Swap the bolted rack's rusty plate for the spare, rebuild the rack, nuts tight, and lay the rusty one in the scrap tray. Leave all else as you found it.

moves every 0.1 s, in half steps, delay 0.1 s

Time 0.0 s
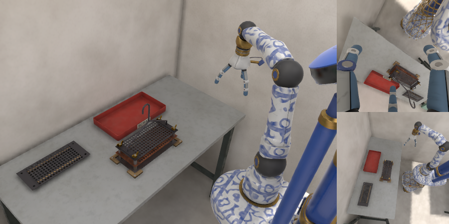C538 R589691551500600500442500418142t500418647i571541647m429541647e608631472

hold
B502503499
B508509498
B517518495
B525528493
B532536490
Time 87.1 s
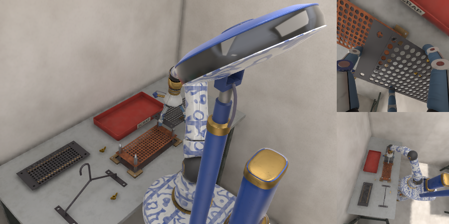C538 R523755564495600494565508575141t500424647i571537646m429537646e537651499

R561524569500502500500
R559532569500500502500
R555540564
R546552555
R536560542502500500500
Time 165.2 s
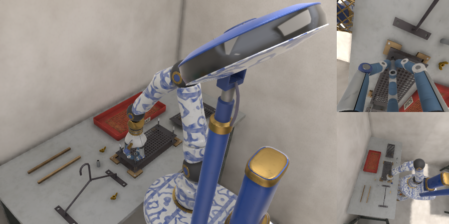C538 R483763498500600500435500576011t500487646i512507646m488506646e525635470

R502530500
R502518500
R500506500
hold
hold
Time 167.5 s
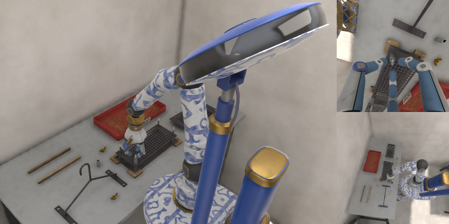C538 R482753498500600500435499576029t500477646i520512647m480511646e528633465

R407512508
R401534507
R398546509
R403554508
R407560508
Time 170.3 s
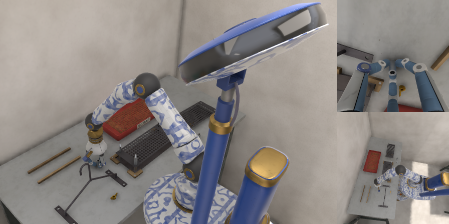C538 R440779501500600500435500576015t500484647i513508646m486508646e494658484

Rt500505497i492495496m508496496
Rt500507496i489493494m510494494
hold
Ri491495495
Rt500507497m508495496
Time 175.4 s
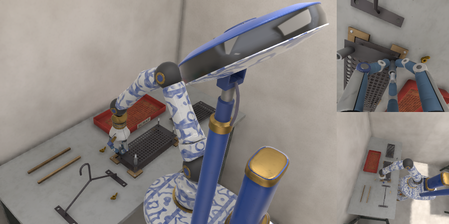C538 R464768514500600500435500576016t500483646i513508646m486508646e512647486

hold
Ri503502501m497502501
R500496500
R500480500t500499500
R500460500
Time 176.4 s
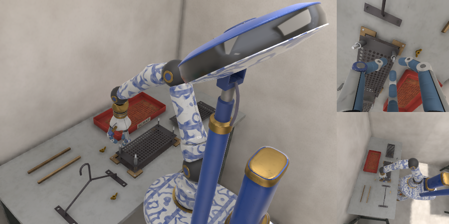C538 R467752515500600500435500576030t500477646i520512647m480511647e520640478

R599486531
R603500531
R601506531
R603512533
R603518533
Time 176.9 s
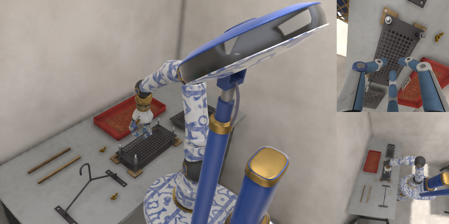C538 R491749523499600500434499576030t500477646i520512647m480511647e531635474

R601522531
R601526531e536506520
R599528531
R597532531
R597534531
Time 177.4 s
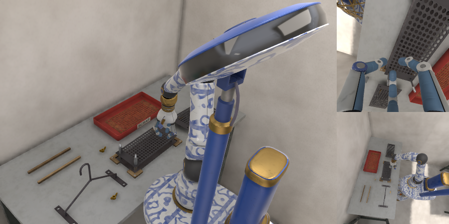C538 R518755531499600500435500576030t500477646i520512647m480511647e540636477

R597538531
R594540528
R588542528
R570536522
R551528516
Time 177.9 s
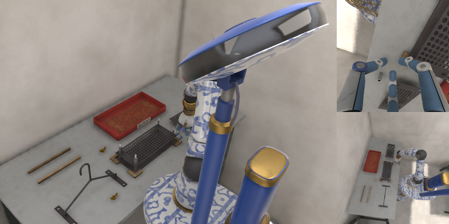C538 R543765539499600500435500576030t500477646i520512647m480511647e550641487

R527516507
hold
hold
hold
hold
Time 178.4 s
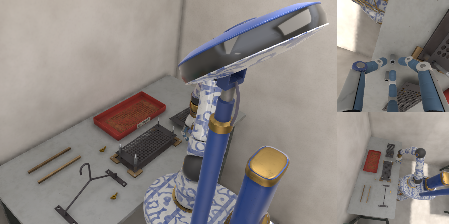C538 R550769541500600500435500576030t500477646i520512647m480511647e553644490

hold
hold
R502522500
R502542500t500502501i497498500m503499500
R500548500t500504501i496498500m504498500
R500540500t500501500i499499500m501499500
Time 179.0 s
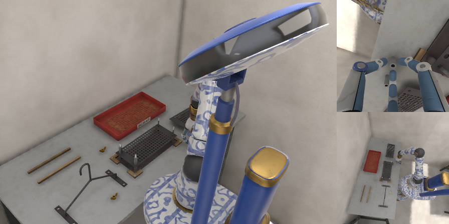C538 R550775542500600500435500576027t500478647i519511647m482511647e553646493

R500524500t500504498i494496497m506496497
Rt500502500i499499500m501499500
hold
Rt500501501i500500501m500500501
Rt500505500i496498500m504498500
Rt500504498i495498498m504498498
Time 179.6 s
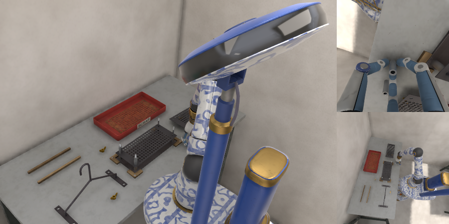C538 R550779542500600500435500576020t500482647i516509647m484509647e553649497

Rt500502500i498499500m501499500
Rt500502499i498499499m502499499
Rt500505498i495497497m506497497
Rt500508496i490494495m510494495
Ri490494495m510494495
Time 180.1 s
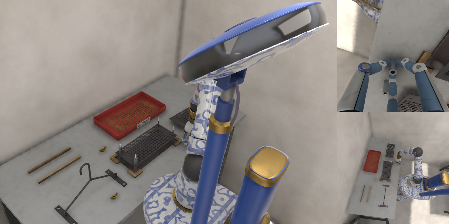C538 R550779542500600500435500576013t500486646i512507646m487507646e553649497

Rt500507497
hold
Rm509496496
hold
hold
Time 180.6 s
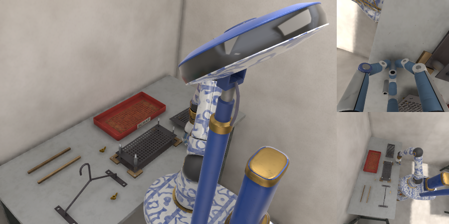C538 R550779542500600500435500576011t500486646i512507646m488506645e553649497

R500480500
R498458502
R485434504
R471420509
R452416515
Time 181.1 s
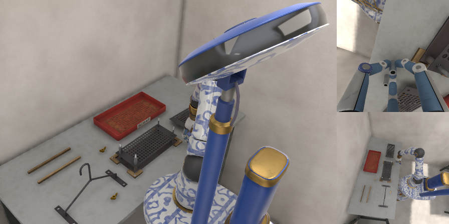C538 R549771542500600500435500576011t500486646i512507646m489507646e552645492

R440420518
R429432521
R425444522
R433462521
R448478516
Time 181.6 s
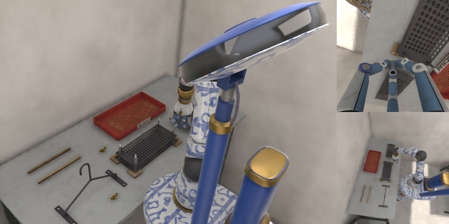C538 R533752546500600500435500576011t500486646i512507646m489507646e545639484

R471490509
hold
hold
hold
hold
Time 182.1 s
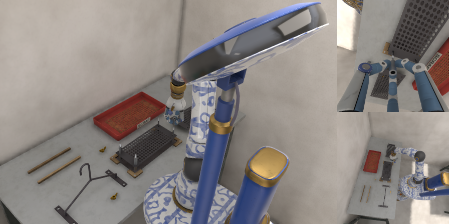C538 R526749548500600500435500576011t500486646i512507646m489507646e543639484

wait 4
R500510500
R500520500
R500522500i491494495m509495495
R500516500
R500512500
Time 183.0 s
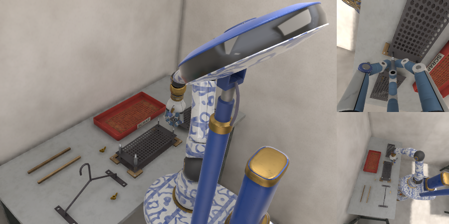C538 R526752549500600500435500576011t500486646i512507646m489507646e543640486

R500512500
R500518500
R500524498
R500534500
R500542500
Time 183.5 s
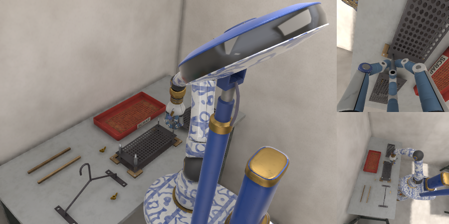C538 R526757548500600500435500576011t500486646i512507646m489507646e542642489

R500544500
R500540500
R500528500e506514517
R500516500
R502508498
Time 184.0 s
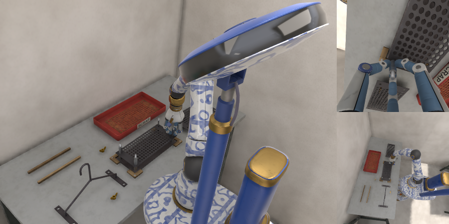C538 R526767549500600500435500576011t500486646i512507646m489507646e542646495

hold
hold
hold
Rt500504499i495497498m504497498
Rt500499500i499500500m501500500
Ri501500500m499501500
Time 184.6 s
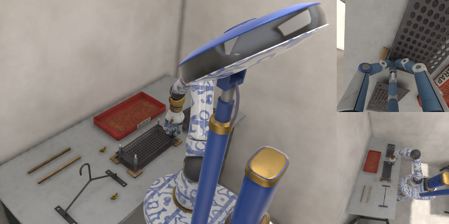C538 R526768549500600500435500576011t500486646i512507646m488507646e543647495

Rt500498500i501501500m499501500
Rt500498500i502501500m498501500
Rt500497500i502501500m498501500
Rt500494500i505503500m494503500
Ri505503500
Rt500496500
hold
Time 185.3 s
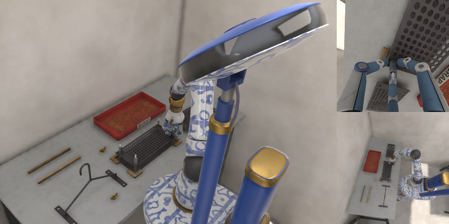C538 R526768549500600500435500576025t500479646i517510646m483510646e543647495

R500490500i501501500m499501500
R500474500
R500450500
R500428500
R510426503
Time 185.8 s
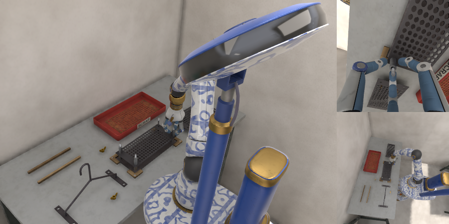C538 R526763549500600500435500576029t500477646i519511646m481511646e543644492

R525440507
R549470511
R573502516
R586530519
R586546521
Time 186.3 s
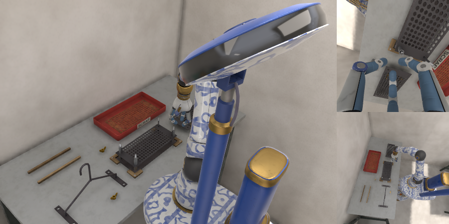C538 R536751551499600500435500576029t500477646i520512646m481511646e547641486

R581556517
R577560516
R565554513
R547546509
R527530507
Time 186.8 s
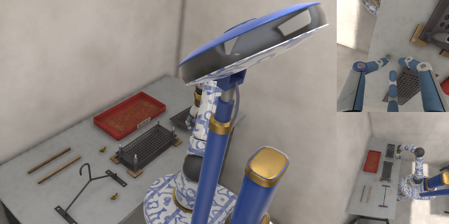C538 R556765556499600500435500576029t500477646i520512646m481511646e556648495

R512512503
hold
hold
hold
hold
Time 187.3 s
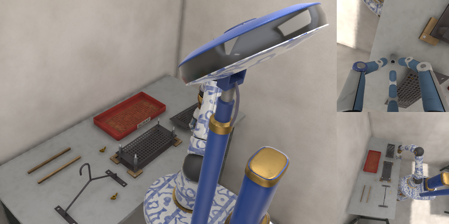C538 R560769557500600500435500576029t500477646i520512646m481511646e558651498

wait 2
R500522500
R500544498t500502500i498499500m501499500
R500550498t500504500i497498500m503498500
R500540500i497498500
R500522500t500502499i496498499m503498499
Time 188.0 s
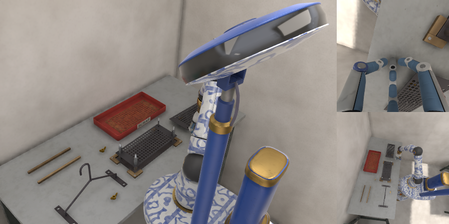C538 R560776556500600500435500576026t500479646i518511646m482511646e559654501

R500508500t500501500i499499500m501500500
Rt500502499i498499499m502499499
Rt500505499i494497498m506497498
Rt500503501i497498501m502499501
Rt500502501m501499501
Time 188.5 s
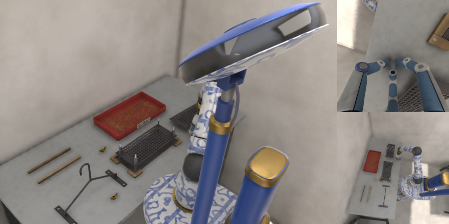C538 R560779556500600500435500576017t500483645i514508645m485508645e559656503

Rt500498501i501501501m498501501
Rt500502498i497498497m503498498
Rt500507497i491494495m509495496
Rt500509497i489494495m511494495
hold
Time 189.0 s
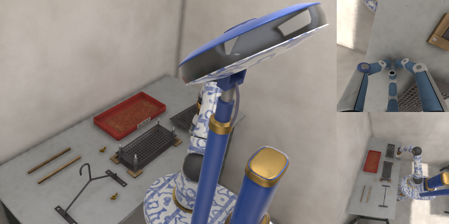C538 R560779556500600500435500576012t500485645i512507645m487507645e559656503

Rt500507497
hold
hold
R498480500
R492460501
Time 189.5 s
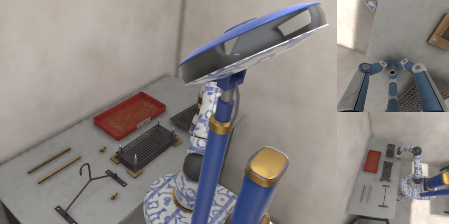C538 R560779556500600500435500576011t500486646i511507646m488507645e559656503

R469442505
R445436510
R422442512
R412452513
R406458516
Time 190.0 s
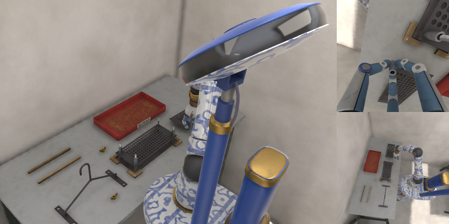C538 R547764558500600500435500576011t500486646i511507646m488507645e553649497

R404460518
R404462516
R402464514
R402466516e467506506
R408468514
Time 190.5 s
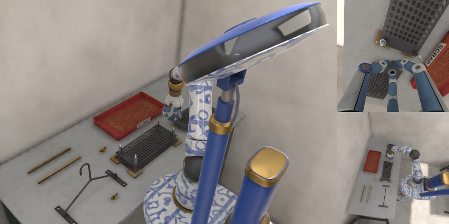C538 R521754562500600500435500576011t500486646i511507646m488507645e541648496

R426474512
R445480508
R471490505
hold
hold
